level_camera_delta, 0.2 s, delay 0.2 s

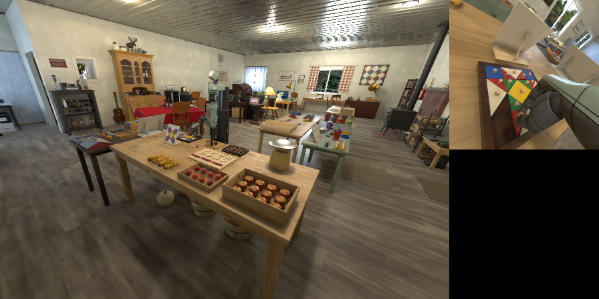R -385 700 2210, -1 100 -1, -99 -1 -15, 0, tips 19 41 149, 22 67 151, 8 53 80, -14 50 71. Base. Camera 756, 1 38 92, 100 -3 0

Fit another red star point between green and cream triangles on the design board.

R497507502500496500499t501507499i501493498m500500500r500499501 B500500500
